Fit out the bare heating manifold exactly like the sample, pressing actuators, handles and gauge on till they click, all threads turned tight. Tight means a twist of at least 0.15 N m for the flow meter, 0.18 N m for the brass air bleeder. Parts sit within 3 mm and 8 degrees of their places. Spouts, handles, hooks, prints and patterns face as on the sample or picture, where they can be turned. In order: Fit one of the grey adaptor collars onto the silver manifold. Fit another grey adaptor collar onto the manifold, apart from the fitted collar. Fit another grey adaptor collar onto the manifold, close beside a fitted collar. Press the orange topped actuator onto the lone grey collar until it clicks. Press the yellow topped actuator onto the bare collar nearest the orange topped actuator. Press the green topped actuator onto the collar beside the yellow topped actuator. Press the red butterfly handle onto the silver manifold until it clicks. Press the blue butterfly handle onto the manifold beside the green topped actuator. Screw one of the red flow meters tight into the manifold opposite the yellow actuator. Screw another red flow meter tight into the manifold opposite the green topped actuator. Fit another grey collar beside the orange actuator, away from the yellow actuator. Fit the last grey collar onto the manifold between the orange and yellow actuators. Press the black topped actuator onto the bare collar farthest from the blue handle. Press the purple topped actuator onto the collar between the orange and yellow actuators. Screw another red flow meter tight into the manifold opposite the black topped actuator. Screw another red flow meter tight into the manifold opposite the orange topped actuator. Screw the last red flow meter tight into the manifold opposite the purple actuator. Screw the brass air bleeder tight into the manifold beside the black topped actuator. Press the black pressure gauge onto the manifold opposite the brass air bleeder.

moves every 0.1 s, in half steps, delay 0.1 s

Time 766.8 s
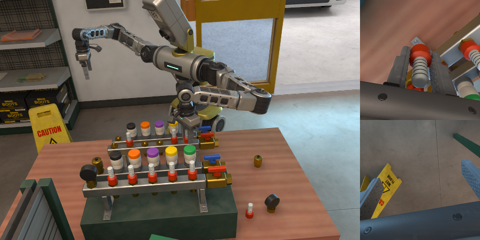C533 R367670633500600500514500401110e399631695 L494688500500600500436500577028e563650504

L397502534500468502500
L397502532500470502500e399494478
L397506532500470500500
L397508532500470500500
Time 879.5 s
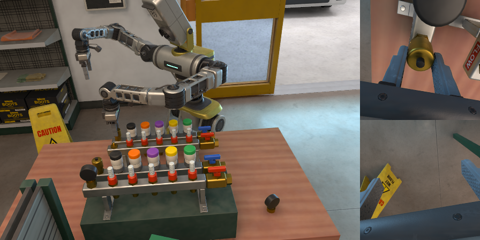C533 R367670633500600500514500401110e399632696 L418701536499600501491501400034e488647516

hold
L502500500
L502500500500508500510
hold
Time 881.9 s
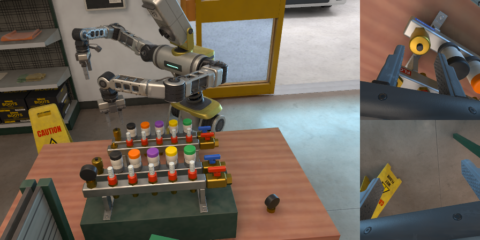C533 R367670633500600500514500401110e398632695 L419684535500600500593500537043e490636516

L569446456500478500500
L585466448500476500500
L590486443500476500500
L592496443500476498500
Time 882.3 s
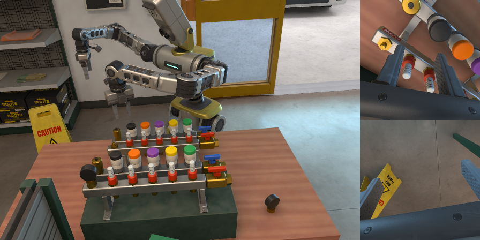C533 R367670633500600500514500401110e398632695 L435674526499600499585501552043e507632506

L592504443502474498500
L592506445500474500500
L594508445500474500500e598508480
L594508445500474498500e597506489
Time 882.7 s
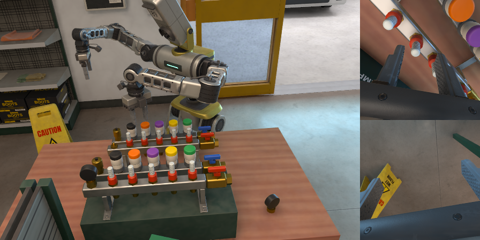C533 R367669633500600500514500401110e398632695 L456675514499600499574501567043e528634500

L592508447500472498500
L593508449500472498500
L595510449500472500500
L595510449500472500500
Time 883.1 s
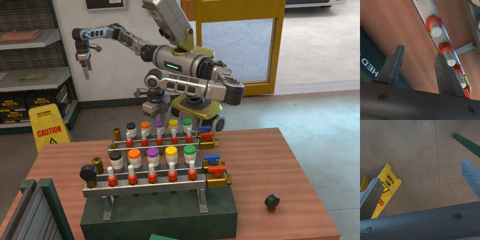C533 R367669633500600500514500401110e399632695 L476677503500600499558500581043e549638501

L597508450500472500500
L597508452502472498500
L597508452500472498500
L595508453500472500500
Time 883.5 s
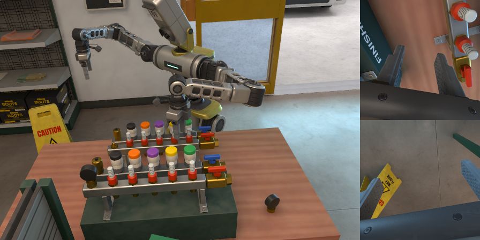C533 R367669633500600500514500401110e399632695 L497679492500600500540500592043e568642506

L597508454500472500500
L597508454500472498500
L597508454500472498500
L597508452500472500500
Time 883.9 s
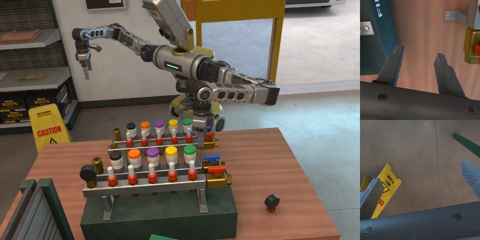C533 R367669633500600500514500401110e399632695 L518680482500600500519500598043e582646515

L597508452500472500500
L595508453500474498500
L595508449500474498500
L592508445500474500500
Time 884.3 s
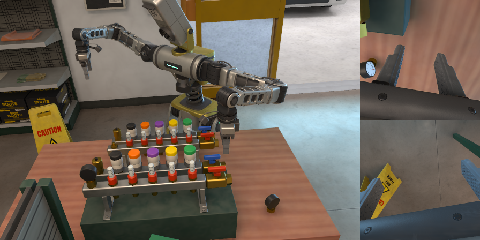C533 R367669633500600500514500401110e399632695 L540682472500600500499500600043e589648521

L590510441498474500500
L587514437498474498500
L581522434500474498500
L572530429500476500500
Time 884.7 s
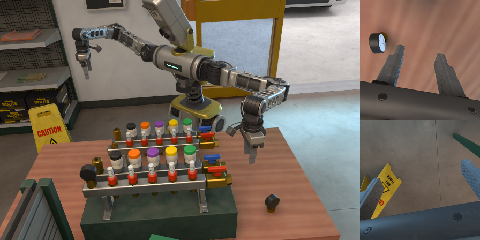C533 R367669633500600500514500401110e399632695 L559685460500600501479500598043e590648522

L560546427498476500500
L548560432498478498500
L534570446498480498500
L520572461498482498500
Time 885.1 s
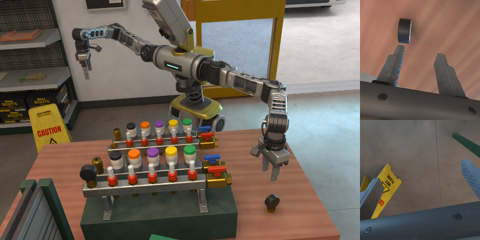C533 R367669633500600500514500401110e399632695 L572695446500600501462499593043e583648515

Re500500498 L508558479498488500500e482502486
L503540492498492500500
L500518496
hold
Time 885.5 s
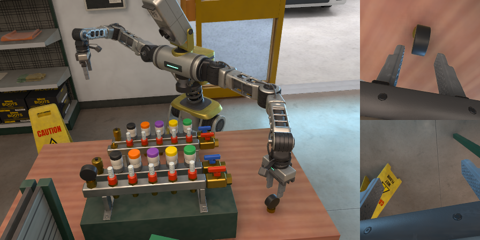C533 R367670633500600500514500401110e399632695 L574706442500600500454500589043e581649514

hold
hold
L498520500500502500500
L498542500500504500500
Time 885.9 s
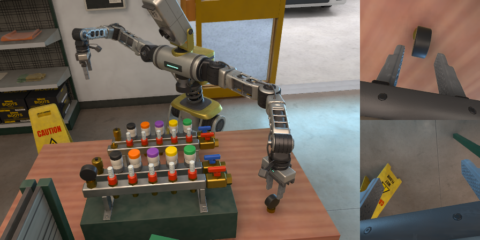C533 R367669633500600500514500401110e399632695 L574708442500600500455500589043e580649514

L498558498502506500500
L498562498500506500500
L498554500500504500500
L500540500
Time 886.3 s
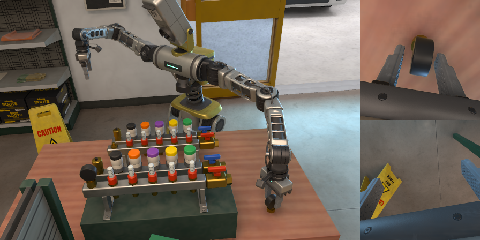C533 R367669633500600500514500401110e399632695 L574721441500600500458500591043e578652512

L500522500
L500510500500500500460
L500504500500500500460
L500502500500500500477
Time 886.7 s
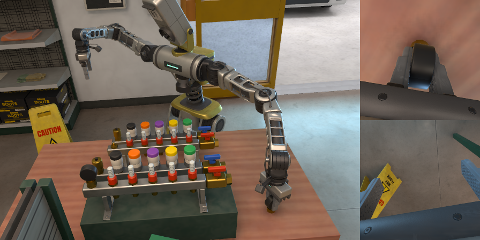C533 R367669633500600500514500401110e399632695 L574724441500600500458500591022e577653512

hold
hold
L498482500
L498456502500502500500
L495424505
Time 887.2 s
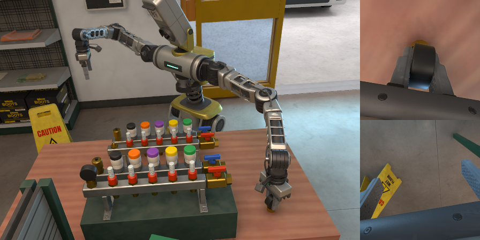C533 R367669633500600500514500401110e399632695 L574720441500600500459500591022e579651512

L489400511500504500500
L482392518500506500500
L473396527500506500500
L460404539500504500500
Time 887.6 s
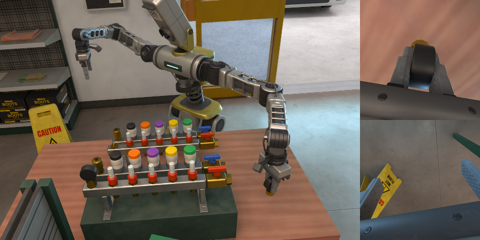C533 R367669633500600500514500401110e399632695 L570698445500600500462500593022e584648516

L449414548502504500500
L438432558502506500500
L429448565502506500500
L420464572500506500500
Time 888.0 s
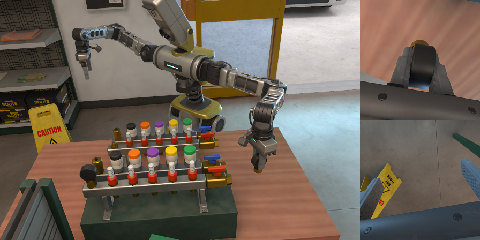C533 R367669633500600500514500401110e399632695 L557682457501600500466501594022e587647519

L416476574500506502500
L412486575502506502500
L410492573504506502500
L407492569502506500500
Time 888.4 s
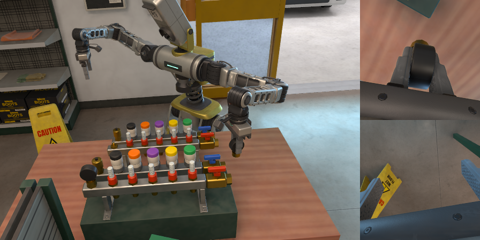C533 R367669633500600500514500401110e399632695 L539678472501600499470501595022e588647520

L405492567502506500500
L403492566502508502500e465486472
L403492562502508502500e456480469
L402490558502506502500e445476464
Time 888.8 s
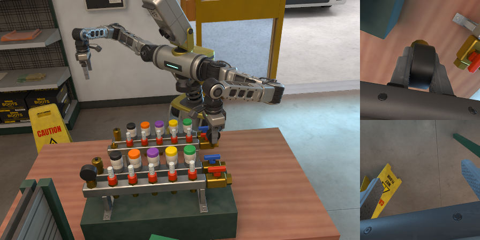C533 R367669633500600500514500401110e398632695 L518676486501600499475501597022e581644514

L400490554502506500500
L397490548500506500500
L396490544500506502500
L396490540500506502500
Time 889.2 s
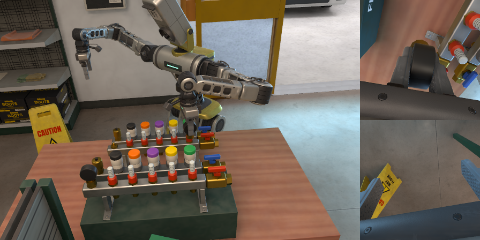C533 R367669633500600500514500401110e399632695 L496674496501600500479501598022e565640505

L394488537500506500500
L391490535500506500500e399476480
L391490531500506502500e398474490
L392488525500506502500e397476498
